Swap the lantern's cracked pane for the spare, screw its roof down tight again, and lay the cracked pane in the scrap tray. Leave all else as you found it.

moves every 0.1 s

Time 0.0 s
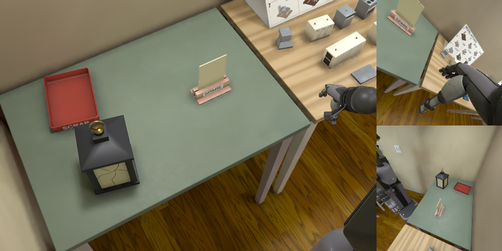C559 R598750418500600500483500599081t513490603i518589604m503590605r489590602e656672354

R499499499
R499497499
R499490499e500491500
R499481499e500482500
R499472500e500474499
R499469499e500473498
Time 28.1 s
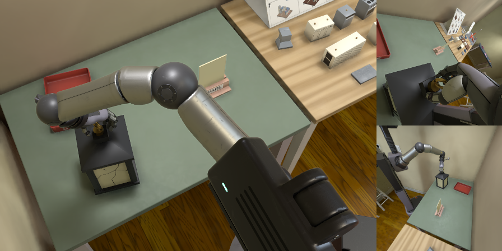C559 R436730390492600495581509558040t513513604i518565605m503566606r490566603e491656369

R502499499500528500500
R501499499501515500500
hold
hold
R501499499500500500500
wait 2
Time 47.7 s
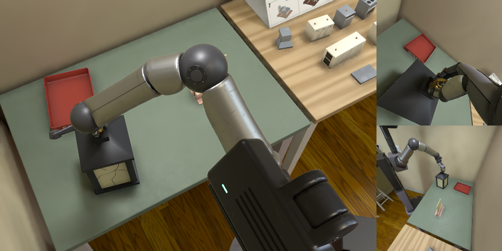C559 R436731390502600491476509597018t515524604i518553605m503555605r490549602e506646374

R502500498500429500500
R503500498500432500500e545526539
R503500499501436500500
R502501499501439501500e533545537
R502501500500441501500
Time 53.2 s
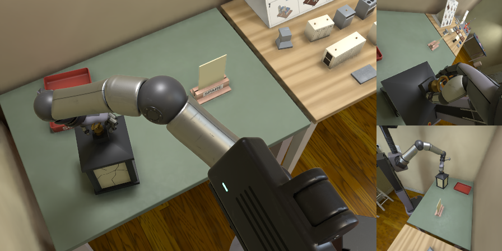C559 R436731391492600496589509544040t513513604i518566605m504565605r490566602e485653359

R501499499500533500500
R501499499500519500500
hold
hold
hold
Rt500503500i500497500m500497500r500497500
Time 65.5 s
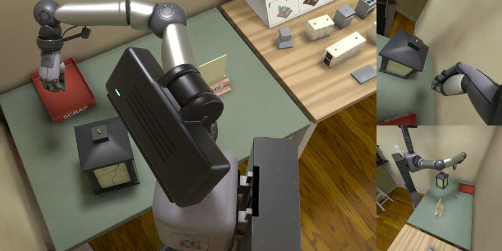C559 R410723419502600507481507402000t512536604i518544605m503542605r489542602e486678433

hold
hold
hold
hold
hold
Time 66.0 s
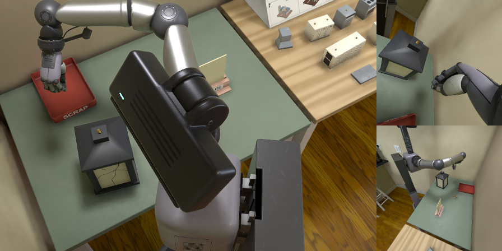C559 R411722418501600507481507402000t512536604i518544605m503542605r489542602e485678433

hold
hold
Ri500498500
Rt500497501i500506502m500497497r500499500
Rt499482503i499521503m501491485r502492492
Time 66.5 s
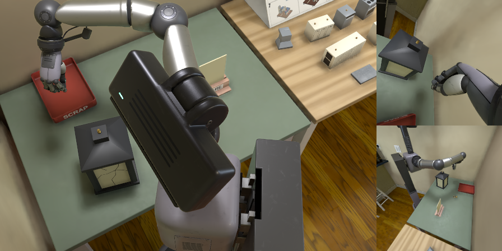C559 R411722418501600507481507402000t512534605i518548607m503540603r490541601e485678433

Rt499469502i497535500m502490470r503486475
Rt499465499i496532498m501498464r502491461
Rt501471497i496524495m501503477r500501465
Rt501481497i497515496
Rt501490498m500502497
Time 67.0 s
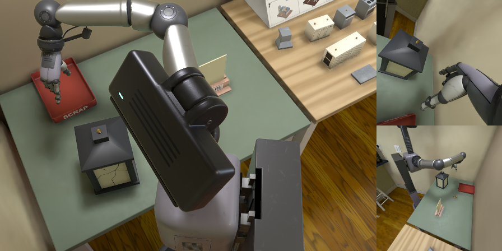C559 R411722418501600507481507402056t512492604i513586605m505535565r491533557e485678433

Rm500502497
hold
R501501500500500501500t500504501i500495501
R506507506498500504500t500511501i500488502
R512516513495499508500t500515501i500488501
R519526523491499514500t500512500i500488500
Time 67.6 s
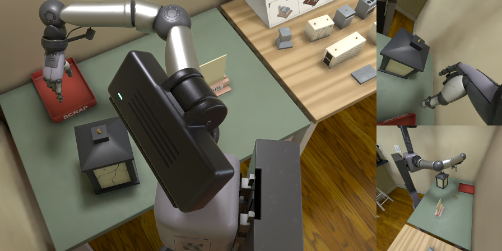C559 R413724420497600505481504402045t513500605i513578606m505537562r491533556e489681434

R525535531488498518500t500504500i500498500
R529542537487499522500t500505500i500494500m500500499r500500499
R531546539488500523500i500496500m499500500
R531547538491505522500t500505500i500495500m500500499
R531545536496509519500t501512499i501489499m500500498r500500498
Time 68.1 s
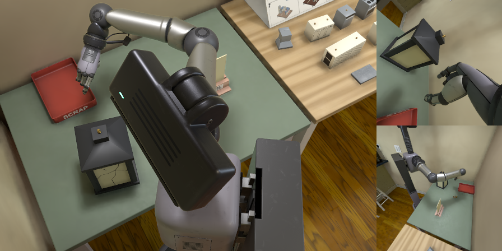C559 R423740434469594488484483403033t513508605i513570605m505537562r491533555e507703435

R529544534501516515500t500501500i500497500m501500500r500501500
R527542531506521512500t500497500i500503500m500500501r500500501
R525540529511528509500
R524538527515533506500
R523537526516537504500
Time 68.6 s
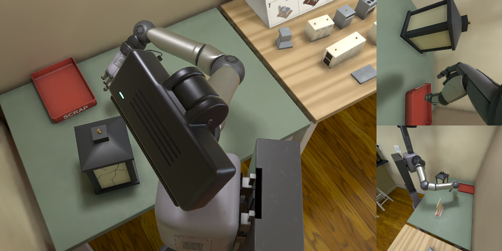C559 R435761451449585511455485412031t513510605i513569605m505537562r491534555e525719425

R522535526517537503500
R519533524516535503500e532511473
R516528521514530503500e523502482
R512521515511523503500e515494492
R508514510507516502500e509490499
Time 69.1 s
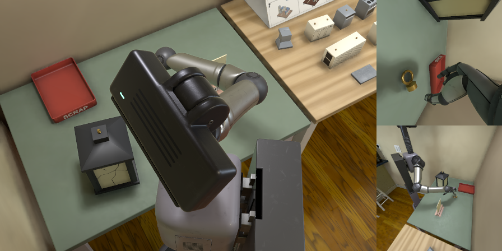C559 R444775462462576552418499442031t513509605i513569605m505537562r491534555e539722415

R504508506505509501500
R501504502503505501500
hold
R500500499500501500500
hold
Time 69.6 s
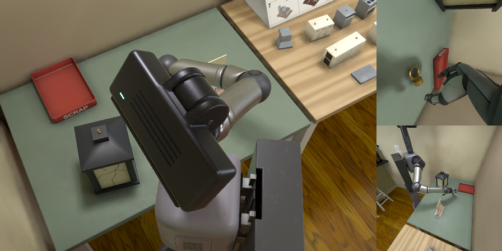C559 R446777464466573559413500450031t513509605i513569605m505537562r491534555e540720415

hold
R499500500
hold
hold
hold
R497506500500501500500t500502500i500499500
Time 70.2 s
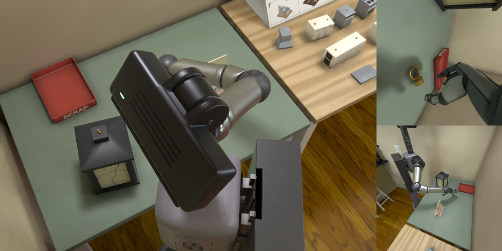C559 R446777464466573559413500450031t513509605i513569605m505537562r491534555e540720415

R494514502501502500500t500507500i500494500m500500499r500500499
R492520503501503500500t500501500i500499500m500500501r500501500
R492521504500503500500m500500501
R494519503i500502500r500500501
R496517502500501500500
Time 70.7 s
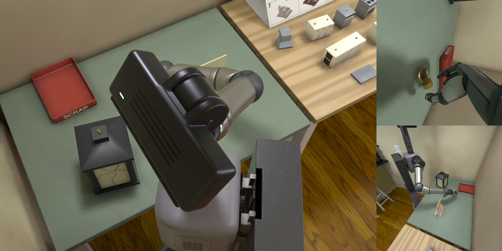C559 R443786466468573560412500453029t513511605i513568605m505537563r491534556e535723417

R497516502
R498515502
R498510501
hold
hold
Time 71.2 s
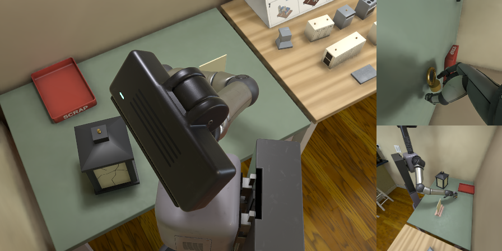C559 R442791467468573560412500453029t513511605i513568605m505537563r491534556e533727416

hold
Rt500505500i500496500
Ri500495500
Rt500505500i500495500
Rt500505500i500495500
Rt500504500i500495500
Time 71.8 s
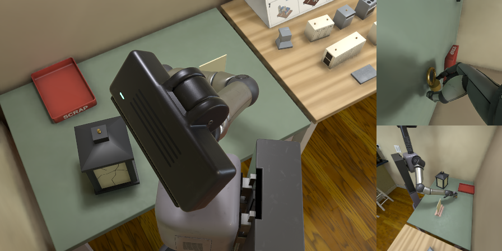C559 R442791467468573560412500453021t513516605i513562605m505537563r491534556e533727416

Rt500505500i500495500
Rt500505500i500495500
Rt500505500i500495500
Rt500503500i500499500
Rt500510497i501490497m500500499r500500499
